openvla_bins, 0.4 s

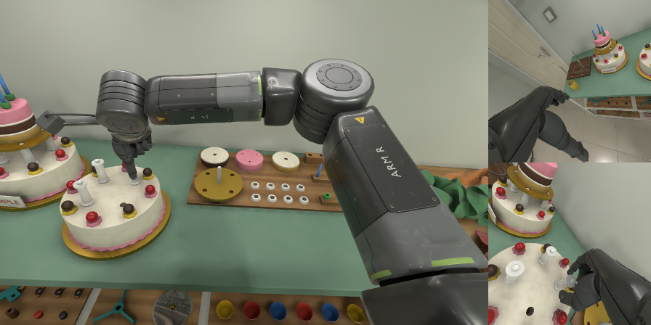R -254 11 536, -8 80 59, -45 -56 70, 20, tips 15 23 124, 15 71 126, 6 44 71, -10 41 63, -21 39 56. L -539 46 65, -8 80 59, 57 53 -64, 96, tips 15 12 123, 21 -106 124, 4 -106 125, -13 -107 122, -28 -104 102. Base. Head -35 30. Camera 476, 8 -80 -59

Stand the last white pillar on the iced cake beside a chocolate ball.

131 113 117 128 129 128 54 128 127 128 128 129 128 128 128 129 128 128 129 128 128 129 128 128 128 128 128 128 255 128 128 128 128 128 128 128 128 128 128 128 128 128 128 128 128 128 128 128 128
